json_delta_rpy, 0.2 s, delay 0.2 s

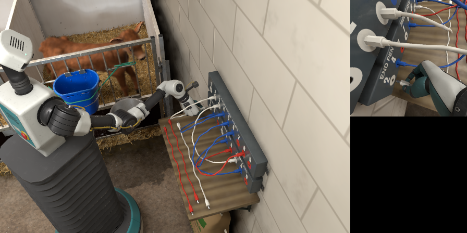R 652 -366 80, 73 -6 -68, -52 -69 -50, 3, tips 16 34 125, 16 58 126, 7 45 63, -10 43 56, -22 42 51. Base. Camera -338 -1050 1350, 50 45 -74, 62 -79 -5

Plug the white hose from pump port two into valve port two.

{"arm": {"position": {"x": 3.5, "y": -3.7, "z": -0.2}, "rotation": {"roll": 2.9, "pitch": 0.4, "yaw": -0.5}, "grip": 0.00}}
